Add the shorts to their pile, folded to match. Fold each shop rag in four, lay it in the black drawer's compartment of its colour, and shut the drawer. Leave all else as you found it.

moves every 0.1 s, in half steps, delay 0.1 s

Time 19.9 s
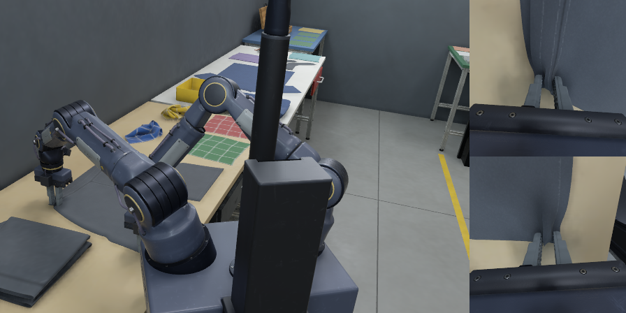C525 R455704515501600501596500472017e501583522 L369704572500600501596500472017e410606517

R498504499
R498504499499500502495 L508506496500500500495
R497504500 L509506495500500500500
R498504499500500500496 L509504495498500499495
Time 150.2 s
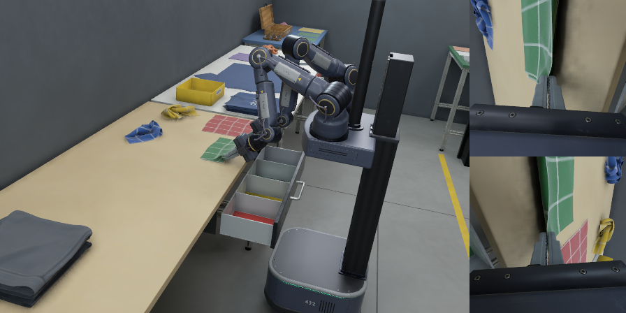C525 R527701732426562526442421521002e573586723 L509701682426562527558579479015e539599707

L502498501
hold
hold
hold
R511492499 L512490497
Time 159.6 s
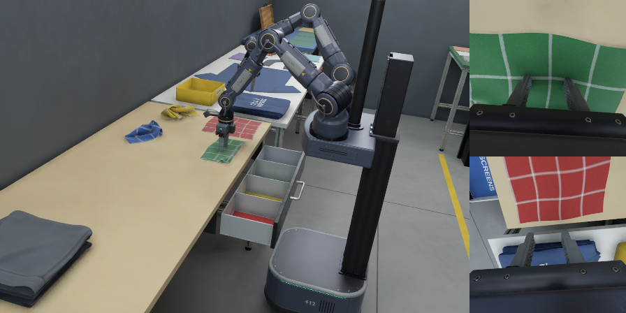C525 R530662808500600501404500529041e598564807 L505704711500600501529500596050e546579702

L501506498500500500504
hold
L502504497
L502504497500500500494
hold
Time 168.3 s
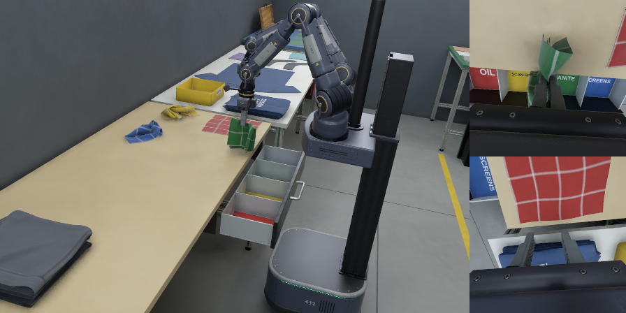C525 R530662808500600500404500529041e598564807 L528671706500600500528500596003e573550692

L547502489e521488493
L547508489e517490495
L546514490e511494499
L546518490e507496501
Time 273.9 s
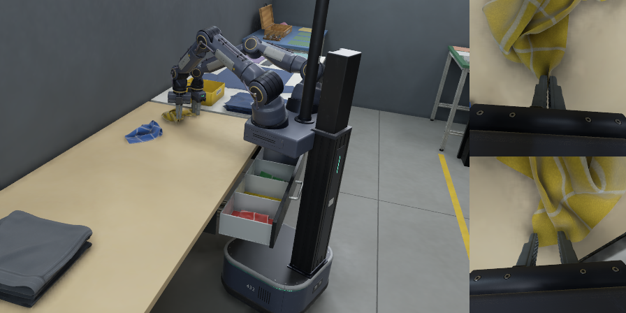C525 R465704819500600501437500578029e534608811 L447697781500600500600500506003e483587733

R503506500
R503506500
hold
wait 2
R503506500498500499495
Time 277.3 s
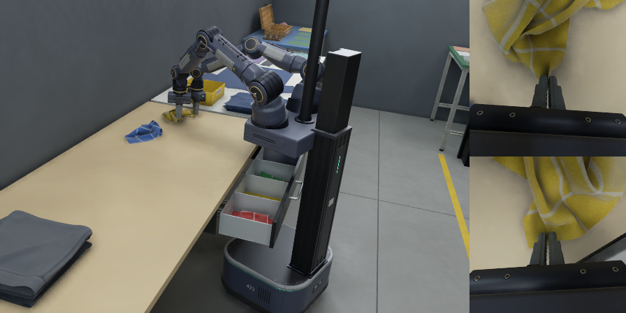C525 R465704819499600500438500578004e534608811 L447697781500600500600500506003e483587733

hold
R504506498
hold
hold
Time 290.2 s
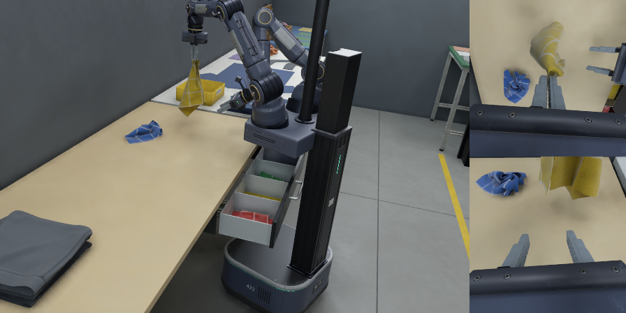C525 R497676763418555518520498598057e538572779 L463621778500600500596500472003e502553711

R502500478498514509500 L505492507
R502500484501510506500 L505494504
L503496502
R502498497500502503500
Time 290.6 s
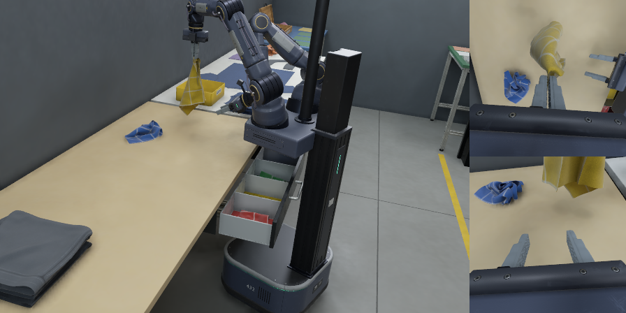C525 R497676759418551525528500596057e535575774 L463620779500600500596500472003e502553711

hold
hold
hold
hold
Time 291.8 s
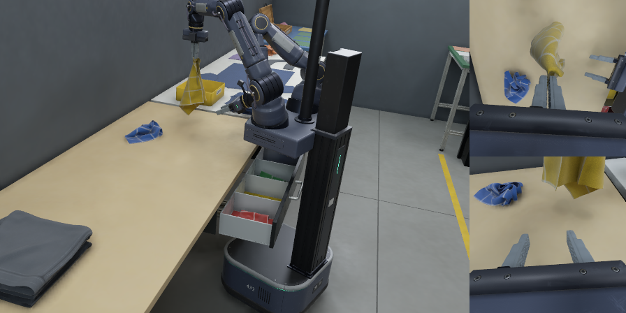C525 R497676759417550525529500596057e535575773 L463620779500600500596500472003e502553711

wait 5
R502498501500500500497
R498494503500498500500
R494490508500496500500
R490484510500494500500
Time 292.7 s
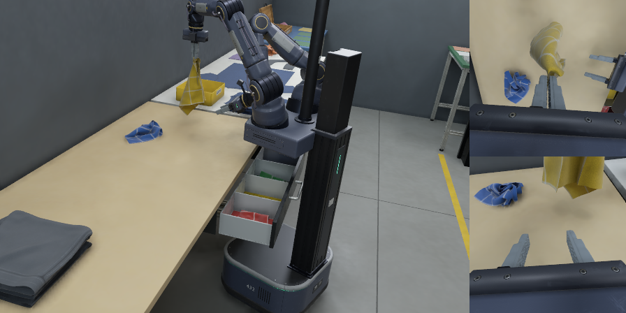C525 R496675759417550525528500596057e535575774 L463620779500600500596500472003e502553711

R487482513500494500493
R485478516500494500500
R485478516500494500496
R485476516500494500500
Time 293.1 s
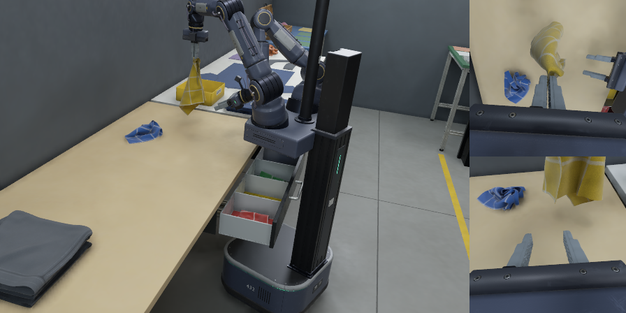C525 R493672762416550521524500597043e539571778 L463620779500600500596500472003e502553711

R484476518500492500496
R483478515500492500500
R482478516500494500496
R483478515500494500500
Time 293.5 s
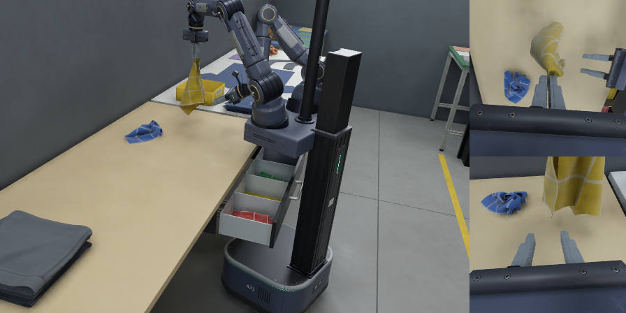C525 R489667766415551517519500598035e545565785 L463620779500600500596500472003e502553711

R483478515499492502500
R483484515
R480492512500496500500
R477502507
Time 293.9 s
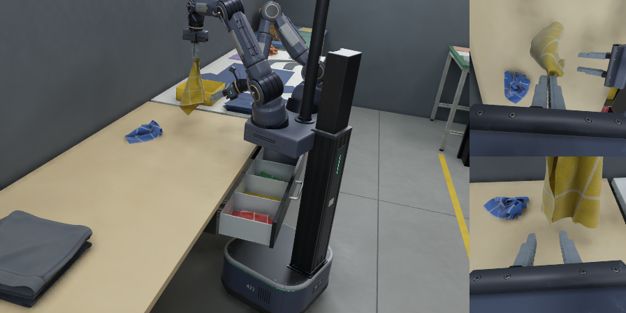C525 R486664769415550513515500599035e548563788 L463620779500600500596500472003e502553711

R473510505500498500497
R472514503
R473516505
R476514504
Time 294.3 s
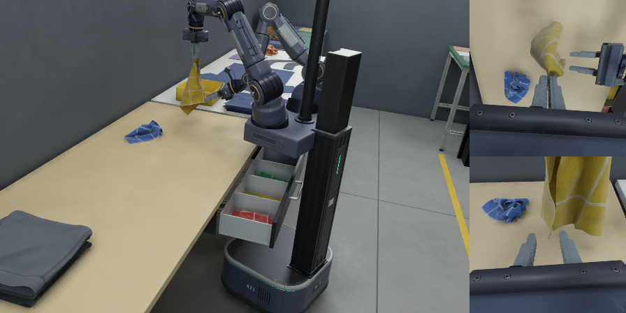C525 R479666770414550512514500599035e547565790 L463620779500600500596500472003e502553711

R479512504
R483510502
R489506501
R496502499
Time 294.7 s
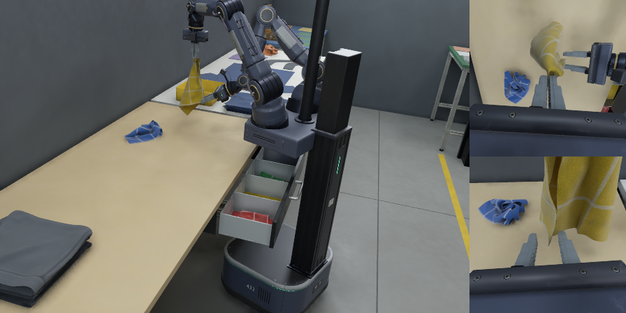C525 R475669771414550512514500599032e544568790 L463620779500600500596500472003e502553711

hold
hold
hold
R499502502502502501490
R496504502
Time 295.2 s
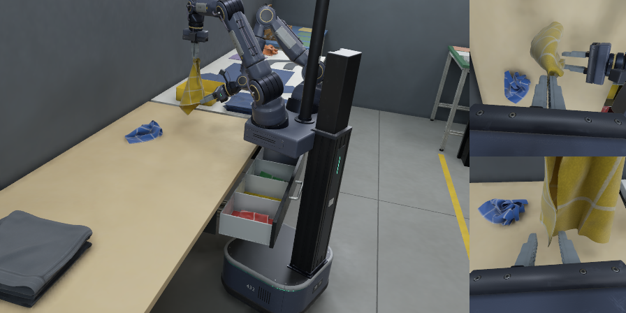C525 R474669771414550513515500599032e543569789 L463620779500600500596500472003e502553711

hold
hold
hold
hold
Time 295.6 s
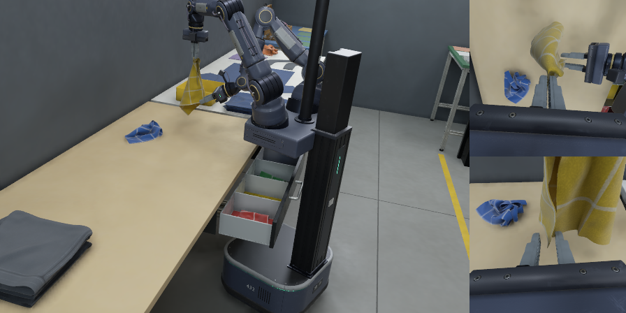C525 R474670771414550513515500599022e543569789 L463620779500600500596500472003e502553711

hold
hold
R501498498500500500478
hold
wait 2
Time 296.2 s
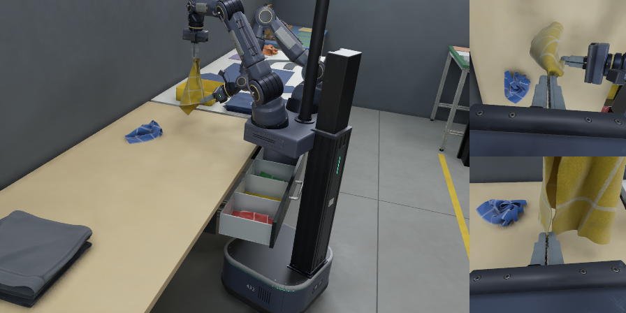C525 R474670771414550513515500599001e543569789 L463620779500600500596500472003e502553711

hold
hold
hold
hold
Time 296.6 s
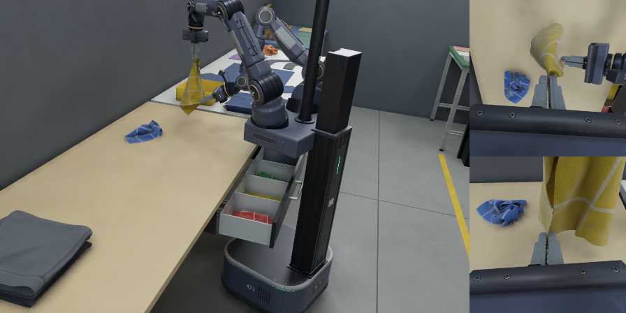C525 R474670771414550513515500599001e543569789 L463620779500600500596500472003e502553711

hold
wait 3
Le491504498
Le485508493
R503498500
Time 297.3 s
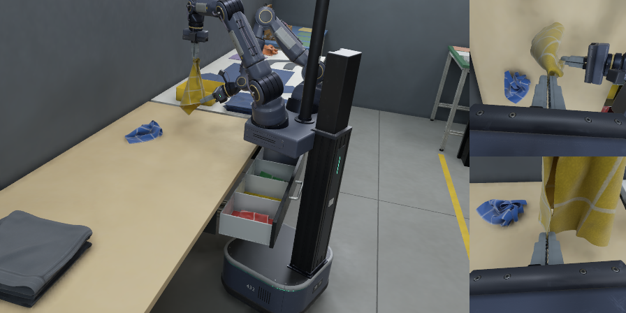C525 R474670771414550513515500599001e543569789 L463620779500600500596500472003e501553711

R507496498498502499500 L502500497500494500500e488506496
R511494493499502494500 L502498497500486500500
R513492490497500490500 L501500493500476500500
R516490490499500489500 L501500493500470500500
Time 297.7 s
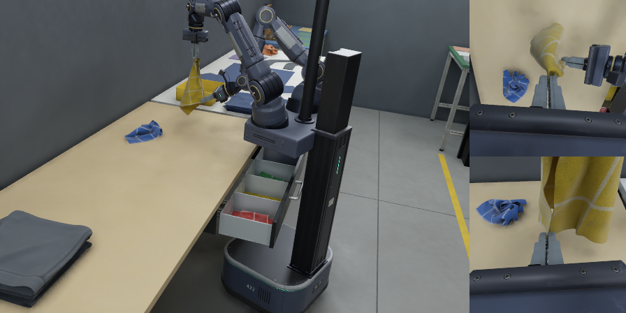C525 R475669770416552514516500599001e544567788 L463620779500600500598500478003e500554710

R519488489497502488500 L501502493500466500500
R520486488498502486500 L501502493500464500500
R518488486498502486500 L501502493500466500500
R520488488498502486500 L499502494500466500500
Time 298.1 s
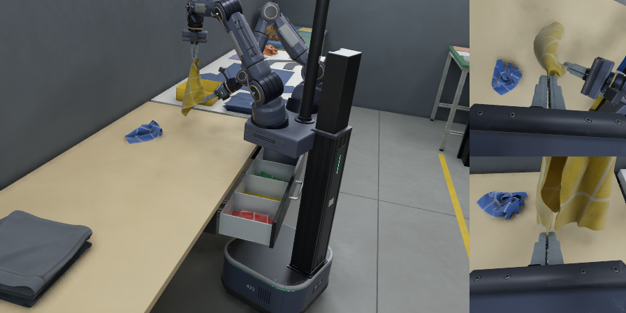C525 R478667768421560513516500599001e549561785 L463621777500600500600500502003e501553709

R520488488498502486500 L498502493499466502500
R520486488497502485500 L499502492499464502500
R520488488497502485500 L501500493502464501500
R520486488496502486500 L501500493502464501500
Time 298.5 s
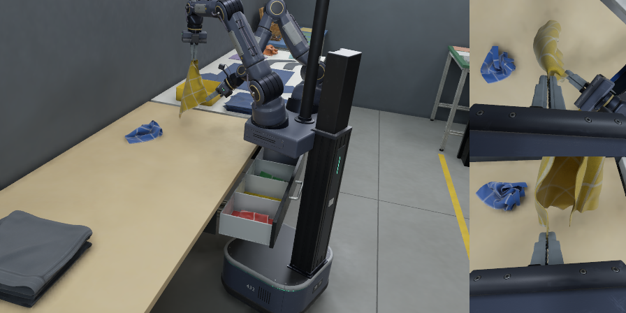C525 R481665766427567513518500598001e553557781 L462622776500600499597500524003e502553709

R520488488498502486500 L499502492500464500500
R520486488498500486500 L499502492500464500500
R518488486498500486500 L501502493500464500500
R517488488497502488500 L501502493500466500500
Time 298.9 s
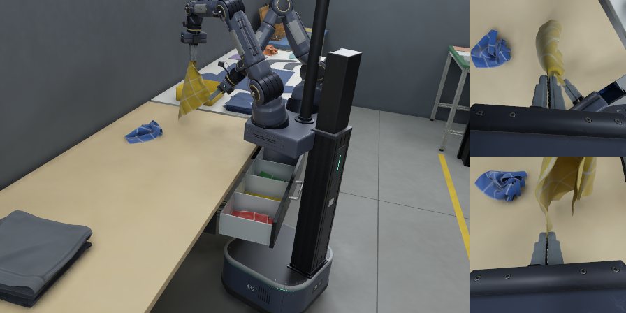C525 R485663763434574513518500598001e559552776 L462622775500600500588500548003e503552709

R514488488498502486500 L501502493500466500500
R511486489496502486500 L499504492500464500500
R509486489496502486500 L497504490500464500500
R510488490497502488500e508496509 L497506490500466500500
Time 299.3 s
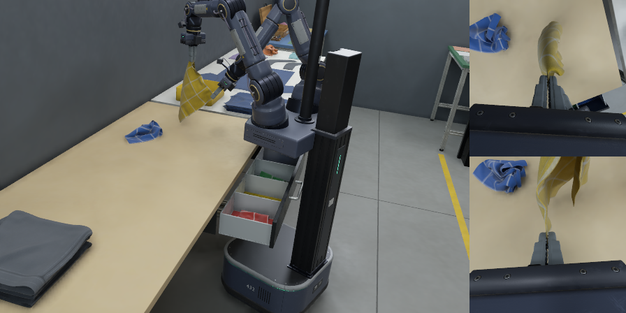C525 R488660760442581511519500598001e564548769 L461623773500600500573500568003e504551709

R509488489498502486500e505498519 L499506489500466500500
R511488486497502485500 L499506489500466500500
R513488487497502485500 L497506488500464500500
R513488490496502486500 L499506489500464500500
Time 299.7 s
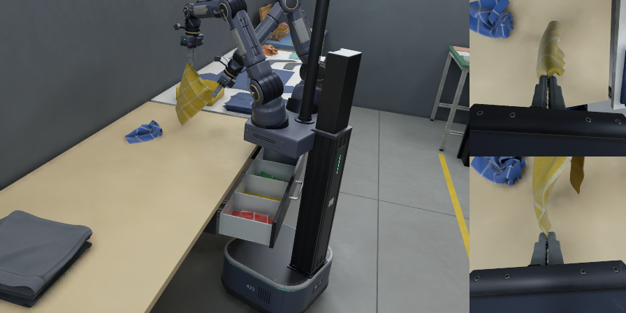C525 R489658758450586510521500598001e565548773 L460625771500600500554500584003e505551708

R511486489497502488500 L497506488500464500500
R511486489497502488500 L499506489500466500500
R511488489497502485500 L497508488499464502500
R511488489497500485500 L499506489499466502500
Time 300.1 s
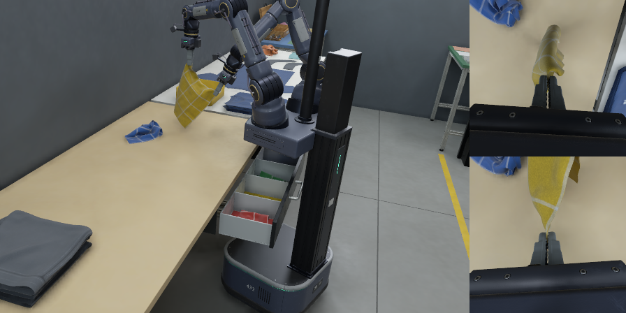C525 R491655756459591509522500598001e565549779 L459626769500600500531500595003e505550708

R511486489496500486500 L497506490500464500500
R513486487497502488500 L497506490502464501500
R511486489498502486500 L497506488500466500500
R511488489498502486500 L497506488500466500500
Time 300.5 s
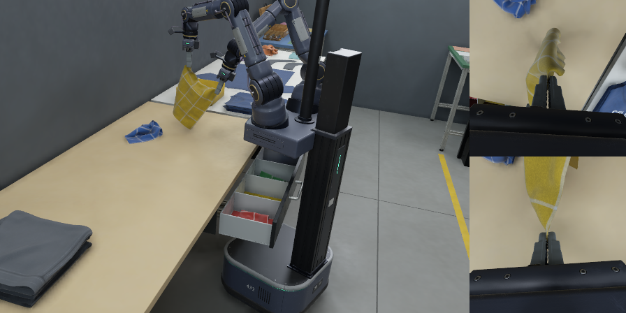C525 R493652753470595507523500597001e564550783 L458628766500600500502500600003e507549708

R511488489496502486500 L497508488500464500500
R510486487496502486500 L499508489500464500500
R510486487497502488500 L499506489500466500500
R508484486497502488500 L497506488500464500500
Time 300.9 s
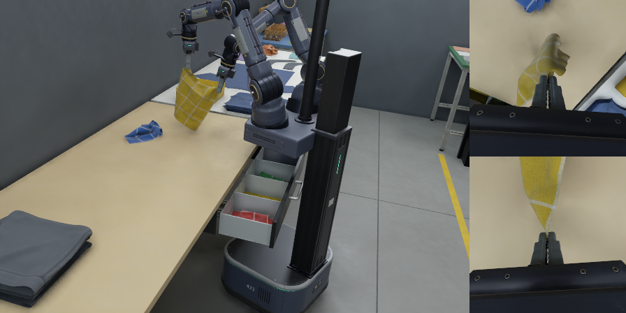C525 R495650751480598505524500597001e563551785 L457630764500600500477500597003e507549708

R508486486496502486500 L497508488500464500500
R508486486496502486500 L496508489499466502500
R507486488497502485500 L496508489499466502500
R507484488497502485500 L497506488500464500500
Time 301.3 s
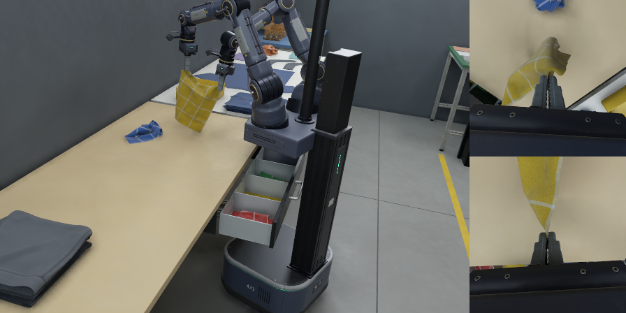C525 R496647748489599503525500597001e560553785 L456632762500600499454501589003e508549708

R508486486496502486500e484512508 L496508486500464500500
R507486485497502488500e484514510 L496508486500464500500
R508484486497502488500e481516511 L497508488500466500500
R508484486496502486500e481516508 L497506488502466501500
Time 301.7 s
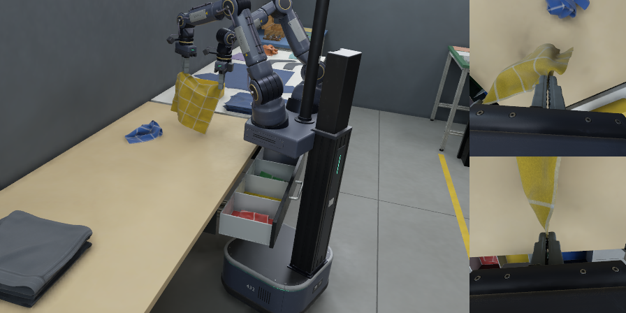C525 R497644745499600500526500596001e557555787 L454634759501600499433501574003e508549709

R507484488496502486500e481516508 L497506488502466501500
R508486486496502486500e479518507 L497508488500464500500
R507486488497502488500e479518507 L496508489500464500500
R507486488497502488500e481518505 L496508489500466500500
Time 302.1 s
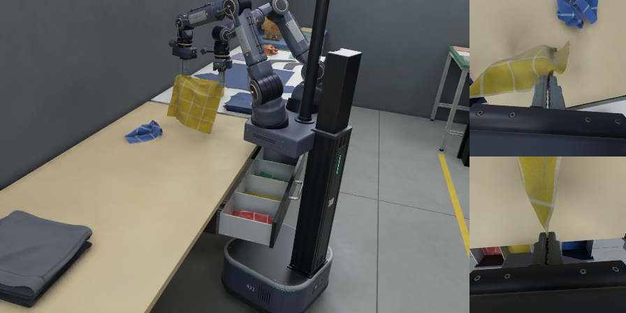C525 R499641743509600497528500596001e553558788 L453636756501600500416500555003e509549709

R507486488497502488500e481518505 L497508488499468502500
R507486488496502489500e481518505 L499506489499472502500
R506488489497502490500e482518506 L499504492500476500500
R505492494498502493500e485516506 L499502494500482500500
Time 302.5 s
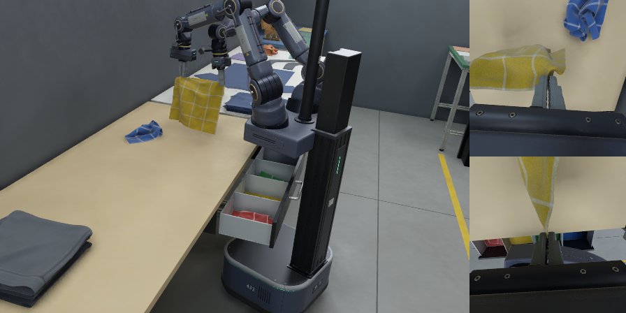C525 R499639741517599495528500596001e550561789 L452637754500600500407500537003e509548709

L501502496500490500500
R503498500
L503498500
hold
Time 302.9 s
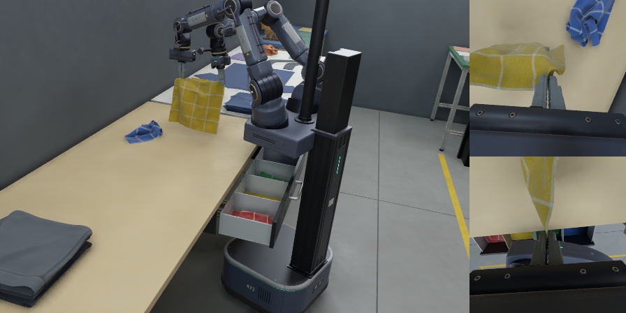C525 R500638740520598494529500596001e549563790 L452638754500600500404500529003e509548710

R503498500
hold
hold
hold
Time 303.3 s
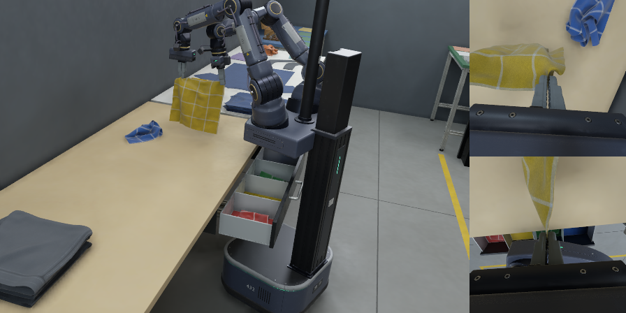C525 R500638740520598494529500596001e549563790 L452638754500600500404500529003e509549710

hold
hold
hold
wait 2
R508506499497500500500 L507506501500498500500
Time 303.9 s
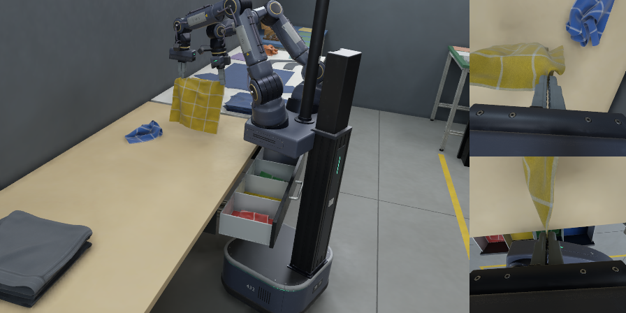C525 R500638740520598494529500596001e549563790 L452638754500600500404500529003e509549710

R514514498496500502500e499508520 L513514500
R521520499493498502500e500514533 L518522499
R524524499493498502500e502512532 L522524502
R523526503492500501500 L521526506
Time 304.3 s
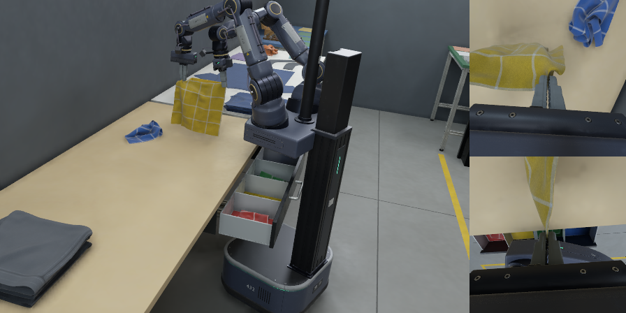C525 R502641739519598491528503596001e549564793 L454641754500600500404500529003e510549710

R522526507490500503500 L520526513
R519524518490500503500 L517522521
R515520527492500504500 L513520528
R512518533492500504500 L512520533
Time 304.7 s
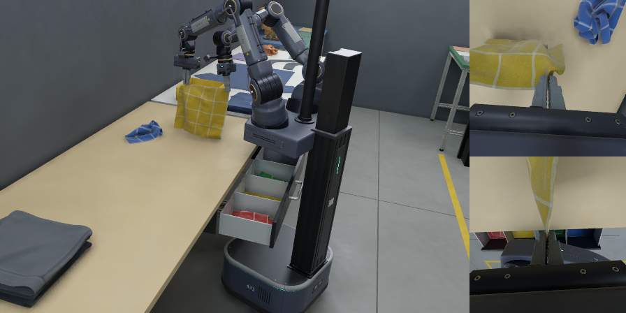C525 R506647743517597485528510595001e552565801 L457647758500600500404500529003e510550714

R512518533490500503500 L512520533
R512518530490500503500 L512518533
R512520530493500502500 L512518530502498501500
R512524530493500502500 L512522530
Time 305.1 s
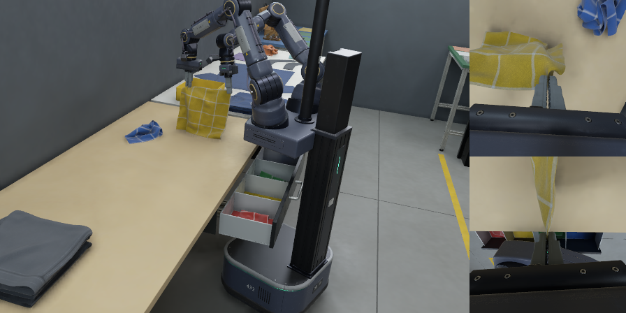C525 R508650748515597479528516595001e555566807 L459651764500600500404500528003e509552718

R510526529494500501500 L512524527
R509526527494500501500 L509526527
R510526526496500502500e509524537 L509526527
R512526527495500503500 L509526527
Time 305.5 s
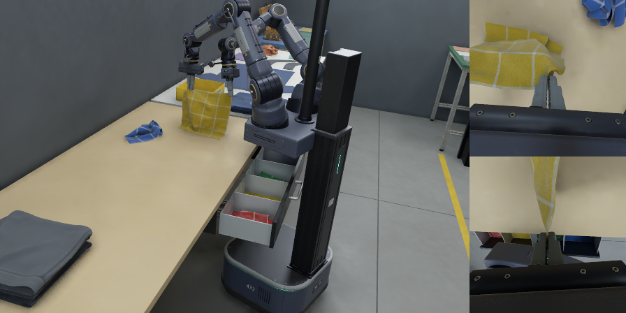C525 R510656754515596475527520594001e557568813 L461656770500600500404500528003e509554723

R510526526 L512526527
R509524527494500501500 L510526526
R510526526494500501500 L510526526
R509526527493500502500 L509524527
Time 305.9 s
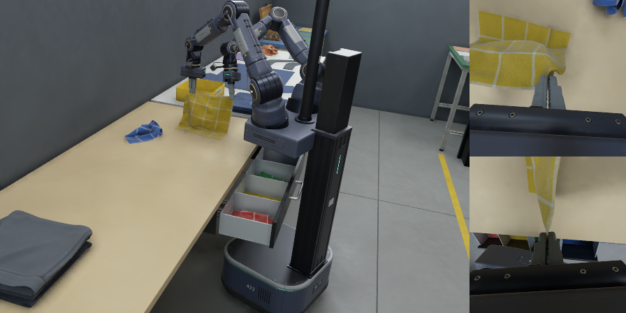C525 R512661760513595472527524593001e560573819 L463662775500600500404500528003e508558729

R510526526 L512526527
R510526526496500502500 L510526526
R510526526496500502500 L509526525
R510526529494502501500 L509526527
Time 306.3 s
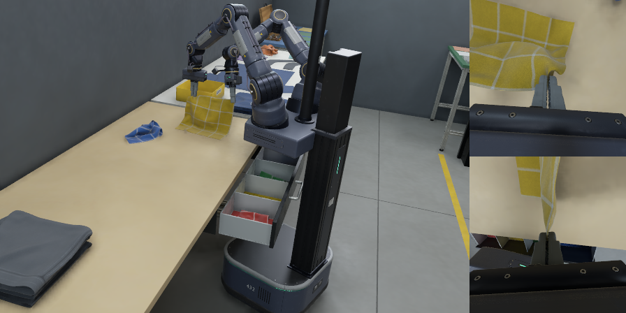C525 R514668766512594468527528592001e563577826 L465668782500600500404500528003e507563735

R509526527494500501500 L510526526
R510526526496500502500 L510524526
R510526526496500502500e515530530 L510526526
R510526526495500503500e517538534 L510526526
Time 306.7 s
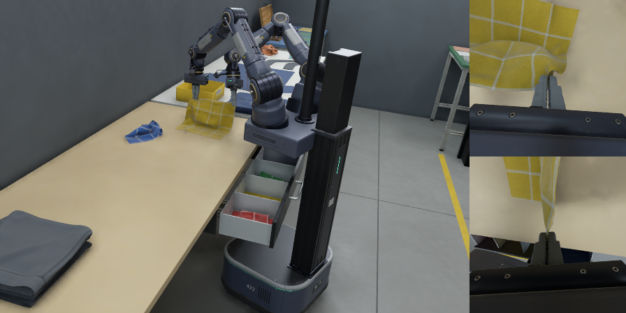C525 R515673772511593465527531591001e566581831 L467674788500600500404500528003e507567740

R510526526495500503500e516536531 L510526526
R510526526494500501500 L510526526
R509524525496500502500 L509524525
R507526526496500502500 L509526525
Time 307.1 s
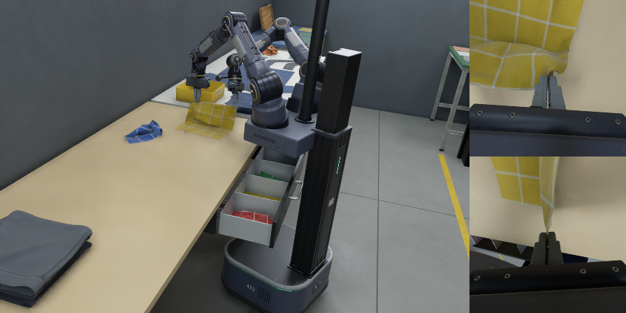C525 R517678777510592462526535590001e569586836 L468679793500600500404500528003e507571744

R510526526496500502500 L509526527
R509526527494500501500 L509526527
R510526526494500501500e520538523 L510526526
R510526526494500501500e526544528 L510526526
